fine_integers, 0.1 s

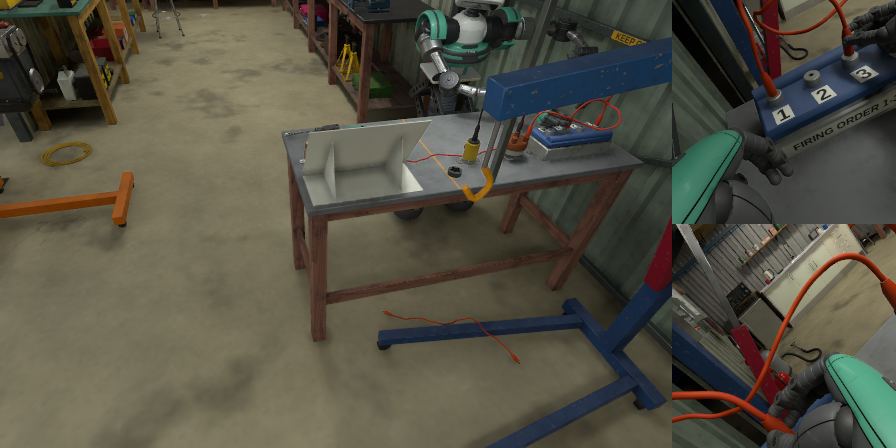R 726 129 958, 68 70 -19, 72 -70 0, 7, tips 14 34 124, 23 56 126, 4 56 125, -10 43 55, -22 42 50. L 548 318 934, 0 -26 -97, -100 0 0, 46, tips 15 -16 124, 24 -77 125, 6 -77 125, -10 -40 66, -22 -39 60. Base. Camera 1933 -1184 1679, -73 21 -66, 26 97 3
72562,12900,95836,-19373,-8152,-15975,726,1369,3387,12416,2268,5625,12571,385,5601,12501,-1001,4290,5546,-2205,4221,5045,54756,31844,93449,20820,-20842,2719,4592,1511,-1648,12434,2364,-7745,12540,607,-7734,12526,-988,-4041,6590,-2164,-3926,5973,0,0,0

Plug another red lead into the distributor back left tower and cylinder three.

72702,13027,94144,-19457,-8135,-15862,0,1859,6772,10712,2027,3803,11729,459,3807,11486,-1001,4290,5546,-2205,4221,5045,54872,31896,93327,20812,-20828,2704,4589,1510,-1658,12435,2352,-7763,12582,610,-7721,12523,-995,-4027,6563,-2147,-3927,5985,-4,0,2
